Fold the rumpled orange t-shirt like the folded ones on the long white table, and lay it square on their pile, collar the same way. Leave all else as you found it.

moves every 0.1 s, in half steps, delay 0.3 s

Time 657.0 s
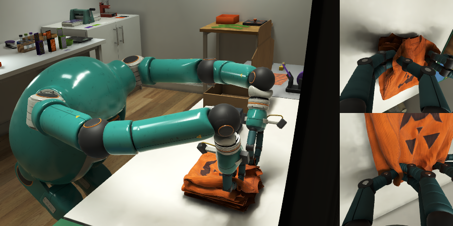C522 R533636468518592536542460582000t500495641i512510645m488512645e450599458 L548636494483589458466455417000t500507642i512491645m488491645e527597586

R495500491482500510500t500486504i500507501m500506501 L503500510522500492500t500511504i500491502m500491502
R497500490485500510500t500482503i500513501m500512501 L503500510519500492500t500516504i500486502m500486502
R496500493488500508500t500493502i500506501m500505501 L504500507515500493500t500507502i500494501m500494501
R496498493488500505500t500492500i500509500m500508500 L504498507510500494500t500508500i500491500m500492500
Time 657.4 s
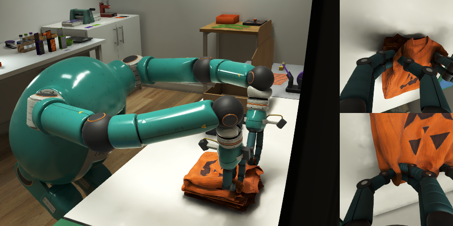C522 R532636466511597521544476586012t500485644i512515646m488515646e452595461 L549637496488596473464471411012t500515644i512486646m488486646e522593577

R496500493491500505500t500497500i500504500m500504500 L502498506507500496500t500502500i500497500m500497500
R496500495t500494500i500506500m500507500 L502500506506500498500t500506500i500494500m500494500
R497500497 L503502503506500498500t500504500
L501500502
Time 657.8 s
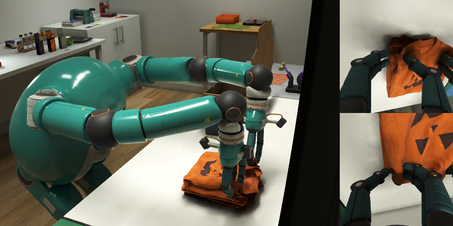C522 R531636464507599513545486588032t500475646i512524646m488524647e454594463 L550636498493598482463480409032t500525646i512476647m488476647e519591573

hold
hold
hold
hold
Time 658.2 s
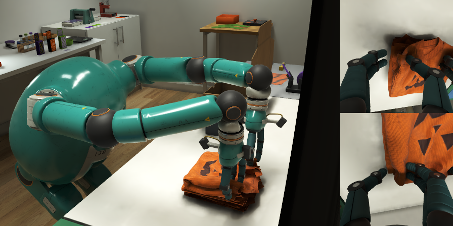C522 R531636464506599513545486588040t500471646i512527647m488528647e454594463 L550636499494599484463483409039t500529646i512473647m488473647e517591572

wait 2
R498500494 L501500504498500501500
R497500490502500499500 L504500507
R497500490503500497500 L506502510497500500500
R497498490 L504502507496500501500
R495498491502500499500 L504500507
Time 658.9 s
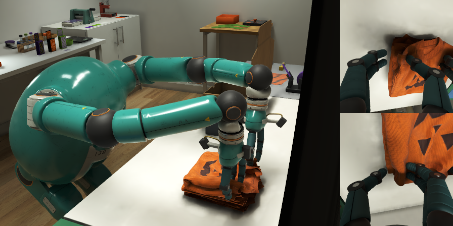C522 R530636463506599513545486588040t500471646i512528647m488528647e453594462 L550636499493598483463482409039t500529646i512472647m488472647e519591574

R496496493502500499500 L502498506498500501500
R496492493 L504494505498500501500
R498486494 L504488505
R498478494 L502478506
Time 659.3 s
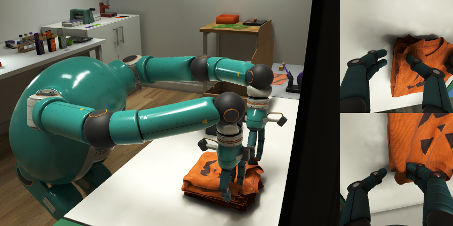C522 R530636461508599514545484588040t500471646i512528647m488528647e452594461 L551637501493598481463480409039t500529646i512472647m488472647e522591577

R496474493502500499500t500498500i500502500m500502500 L501472504t500502500i500498500m500498500
R496472495500500497500 L501472504497502497500
R498472494500500494500t500497500i500504500m500503500 L500472506495504494500t500503500i500497500m500497500
R496470493499500493500 L499470508495504494500t500503500i500497500m500497500
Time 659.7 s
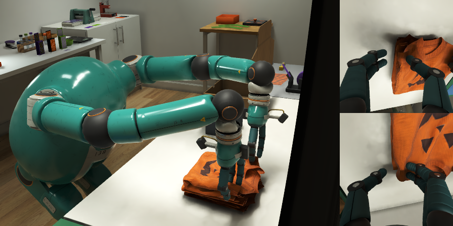C522 R529632460508599515545483588040t500471646i512528647m488528647e452592461 L552633502492598481463479409039t500529646i512472647m488472647e521589578

R496470493498498491500t500497500i500504500m500503500 L499468508495502494500i500497500
R496468493498498491500t500497500m500503500 L498464510495502494500t500503500i500497500m500497500
R496464493499500493500t500496500i500503500m500503500e486476496 L498462510493504495500i500497500m500497500
R498460494499500493500i500503500m500503500e486476496 L496460511493504495500t500504500i500496500m500496500e506476526
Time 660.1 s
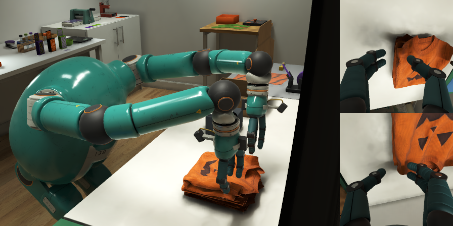C522 R528626458513598515544481588046t500468646i512531647m488531647e449590460 L552627503496597478460478411046t500532646i512469647m488469647e524586583

R496462493499498493500 L498462513495502494500
R496478495 L498474507
R499496498 L500496503
hold
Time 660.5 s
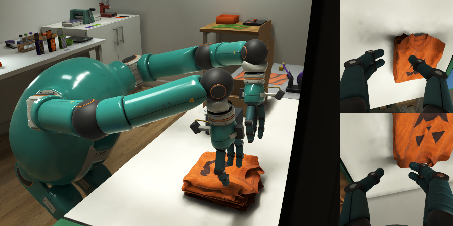C522 R528617457519597514542479589053t500464646i512535647m488534647e447585459 L551618506500596473457476413053t500535646i512466647m488466647e526581589

L500500500
R498498501t500497500i500503500m500504500 L498496501t500503500i500497500m500497500
R491486505499502498500 L492486506
R481474508496502498500t500496500i500503500 L486476514500500497500t500503500i500497500m500496500
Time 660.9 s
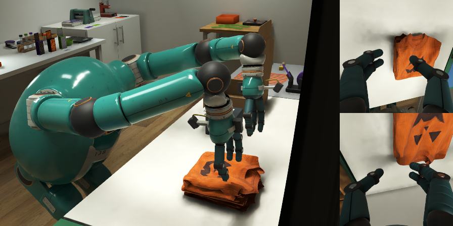C522 R527616456519597514541479589054t500464646i512535647m488535647e447585459 L551616506500596473457475413055t500537646i512464647m488465647e526581589

R475470511t500496500i500504500m500504500 L483470520502500496500t500504500i500496500m500496500
R475470511497500500500t500496500i500504500 L483470520502500496500m500496500
R475472511497500500500t500495500i500506500m500505500 L483474520503500497500t500505500i500495500m500495500
R475476513497500500500i500504500 L481476521503500497500
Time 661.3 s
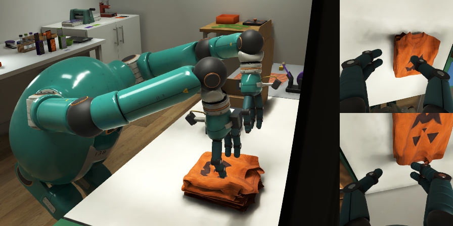C522 R525612458520597512542480589061t500460646i512538647m488538647e443583457 L549612508502596473456476413061t500540646i512462647m488462647e526578593

R472480513496500498500t500494500i500506500m500506500 L480478522t500506500i500494500m500494500
R470482515t500496500i500504500m500504500 L477482522503500497500
R468484514497500500500t500494500i500506500m500506500 L477486525t500506500i500494500m500494500
R466486516497500500500i500504500 L475488526502500496500
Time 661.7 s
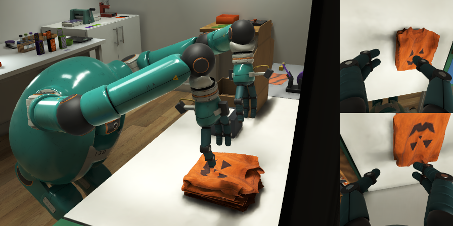C522 R519606460521597510542482589071t500455646i512544647m488543647e438581454 L545606513504597474456479413071t500545646i512457647m488457647e527574597

R467488517497500500500t500494500i500506500m500506500 L475488526t500506500i500494500m500494500
R466488516497500500500t500497500i500503500m500504500e471490490 L474488528502500499500t500504499m500496499
R465488517497500500500t500494500i500506500m500506500e468490490 L472488529503500497500t500506499i500494499m500494499
R463488518497500500500t500497500i500503500m500503500e468494490 L472490529503498497500t500503500i500497500m500497500
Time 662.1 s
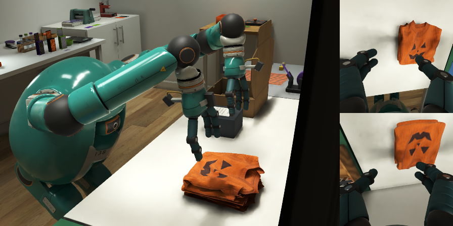C522 R511603464522597507542484590083t500449646i512549647m488549647e432580451 L540603519507597476456481412083t500551646i512451647m488451647e528572603

R460490518497500500500t500494500i500507500m500506500e471496490 L470490530503498497500t500506500i500494500m500494500
R460492518497502500500t500497500i500503500m500503500e469494492 L470490533503500497500t500502500i500498500m500498500
R460492521497502500500t500493500i500507500m500507500 L470490533t500506500i500494500m500494500
R458490522497500500500t500497500i500503500m500503500 L469492534502500499500t500502500i500497500m500497500
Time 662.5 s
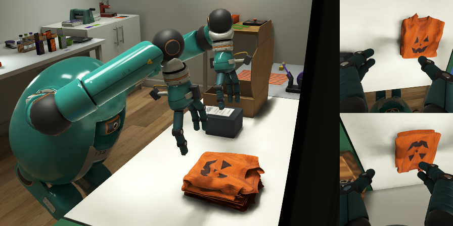C522 R503601467522597504542487590094t500444646i512555647m488555647e425579449 L534601525509597477456484412095t500557646i512445647m488445647e528570609

R457490520497500500500t500493500i500507500m500507500 L467492536503500497500t500507500i500493500m500493500
R454492520497500500500t500497499i500503499m500503499 L464494535502500496500t500503500i500497500m500497500
R453494522497500500500t500494499i500506499m500507499 L464494535502500496500t500507500i500493500m500493500
R453494524497500500500t500497500i500503500m500503500 L464494538t500502500i500497500m500497500
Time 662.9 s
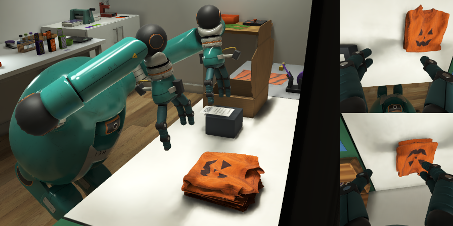C522 R494599472523597501542489590105t500438646i512561647m488560647e418578448 L527599533511597479456486412104t500561646i512440647m488440647e528568615

R453496524497500500500t500493500i500507500m500507500 L464496538502500499500t500506500i500493500m500493500e495486528
R450496524497500500500t500498500i500502500m500502500 L463498539503498497500t500503500i500498500m500498500
R450496524497500500500t500494500i500506500m500506500 L461498541t500507500i500494500m500494500
R451498523497500500500 L463498539503500497500
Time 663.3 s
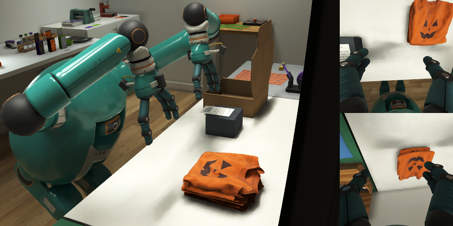C522 R483598477524597499542491590118t500432645i512567646m488567647e411577446 L519597541514597480455488411117t500567646i512433647m488433647e528566622

R470500515 L478500524
Li500499500
L500500500
hold
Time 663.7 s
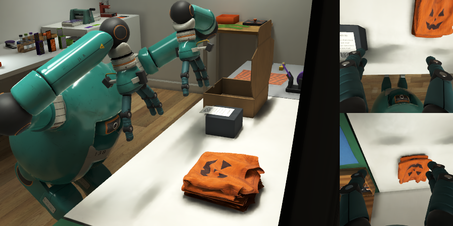C522 R473597482525597496543493590126t500425645i512574646m488574647e404576446 L510597549516597481456490411126t500575645i512426647m488426647e527564626

hold
hold
R500500500
hold
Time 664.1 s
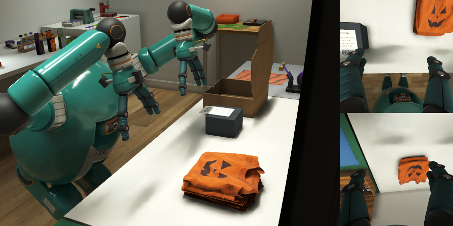C522 R472597482524597496543493590126t500425645i512574646m488574647e404576446 L510597550516597482456491411126t500575646i512426647m488426647e527564626

hold
hold
hold
hold
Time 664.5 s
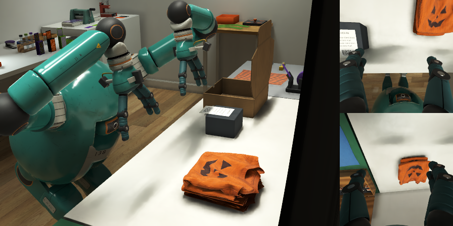C522 R472597482524597496543493590126t500425645i512574646m488574647e404576446 L510597550516597482456491411126t500575646i512426647m488426647e527564626

hold
hold
hold
hold
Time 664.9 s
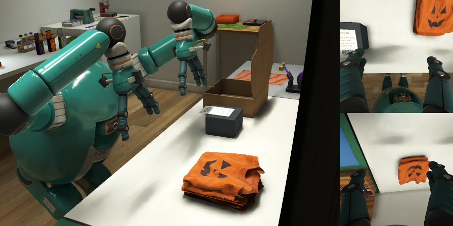C522 R472597482524597496543493590126t500425645i512574646m488574647e404576446 L510597549516597482456490411126t500575646i512426647m488426647e527564626

done
